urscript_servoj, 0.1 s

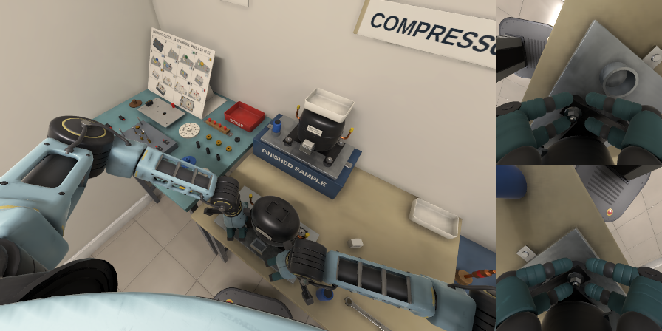R joints 32 38 -87 122 -154 81 145, 268 -67 829, 13 8 -99, -51 86 0, 15, tips 19 -15 109, 19 15 109, -19 15 109, -19 -16 110. L joints 75 36 -120 108 -118 50 93, 354 94 826, 2 -15 -99, 99 15 -1, 14, tips 19 15 109, 19 -15 109, -19 -19 111, -19 15 109. Torso joints 802. Base. Camera 126 14 1493, 58 14 -81, 22 -97 0
servoj([0.5515, 0.6613, -1.5239, 2.1246, -2.6859, 1.4108, 2.5336]) # right
rq_move(222) # right
set_thumb([0.019, -0.015, 0.109]) # right
set_index([0.019, 0.015, 0.109]) # right
set_middle([-0.019, 0.015, 0.109]) # right
set_ring([-0.019, -0.016, 0.110]) # right
servoj([1.3010, 0.6259, -2.0942, 1.8871, -2.0589, 0.8758, 1.6166]) # left
rq_move(223) # left
set_thumb([0.019, 0.015, 0.109]) # left
set_index([0.019, -0.015, 0.109]) # left
set_middle([-0.019, -0.019, 0.111]) # left
set_ring([-0.019, 0.015, 0.109]) # left
set_torso([0.802])
set_base([0.000, 0.000, 0.0000])

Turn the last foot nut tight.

servoj([0.5368, 0.7393, -1.5303, 2.1758, -2.6975, 1.3822, 2.5295]) # right
rq_move(221) # right
set_middle([-0.019, 0.014, 0.109]) # right
set_ring([-0.019, -0.014, 0.109]) # right
servoj([1.3101, 0.6845, -2.1272, 1.9546, -2.1120, 0.8687, 1.6464]) # left
set_middle([-0.019, -0.015, 0.109]) # left
set_ring([-0.019, 0.014, 0.109]) # left
